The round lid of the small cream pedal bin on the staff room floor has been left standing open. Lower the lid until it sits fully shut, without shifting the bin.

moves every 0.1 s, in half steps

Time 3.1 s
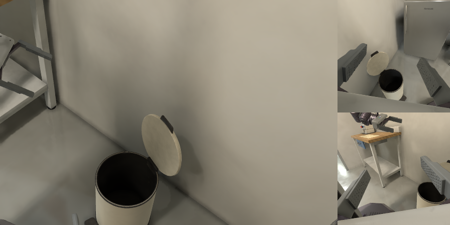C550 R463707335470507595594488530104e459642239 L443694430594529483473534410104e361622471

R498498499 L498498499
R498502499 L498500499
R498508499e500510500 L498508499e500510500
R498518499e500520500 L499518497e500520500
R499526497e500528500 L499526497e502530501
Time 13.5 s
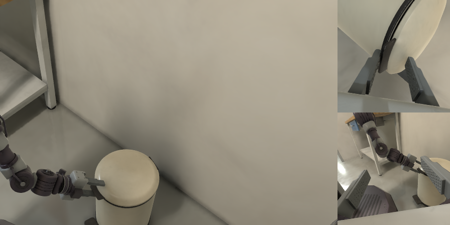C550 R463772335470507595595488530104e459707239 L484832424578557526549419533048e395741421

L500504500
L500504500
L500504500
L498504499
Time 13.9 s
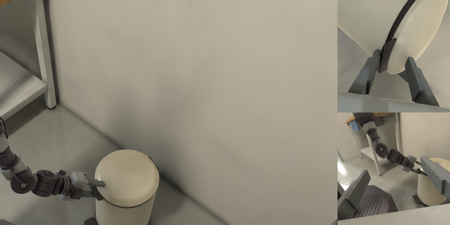C550 R463772335470507595595488530104e459708239 L484833423577558526549419533048e396741420

hold
hold
hold
L491496496500500500540
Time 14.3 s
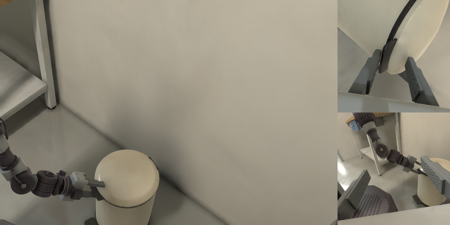C550 R463772335470507595595488530104e459708239 L484834423578557526549419533048e396742419

L481494493500500500540
L466484487500500500540e476496518
L459472484500500500540e465492529
L456456481500500500539e456488537
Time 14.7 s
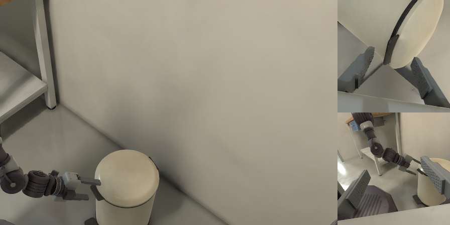C550 R463772335470507595595488530104e459708239 L477830420577558526549419533078e391740423

L458440482
L465430484
L474430490
L485444494
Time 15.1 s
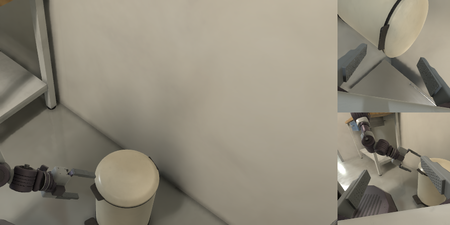C550 R463772335470507595595488530104e459708239 L470816417577558526549420533104e382736432

L493462497
L498482499
L500494500
L500498500
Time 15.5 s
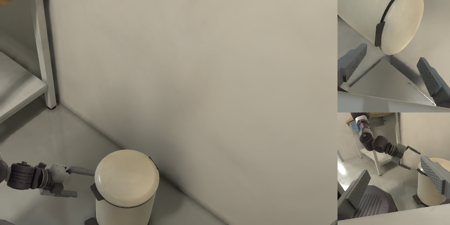C550 R463772335470507595595488530104e459708239 L469813417577558526549419533104e380735434

hold
hold
hold
hold
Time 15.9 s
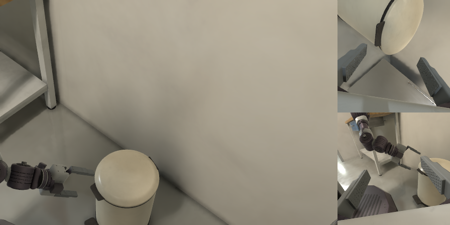C550 R463772335470507595595488530104e459708239 L469813417577558526549419533104e380735434

hold
hold
hold
hold
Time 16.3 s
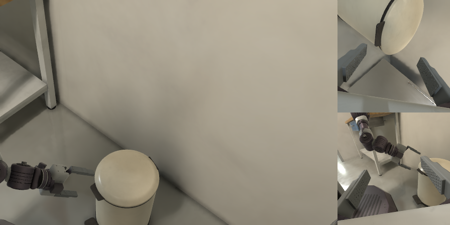C550 R463772335470507595595488530104e459708239 L469813417577558526549419533104e380735434

done
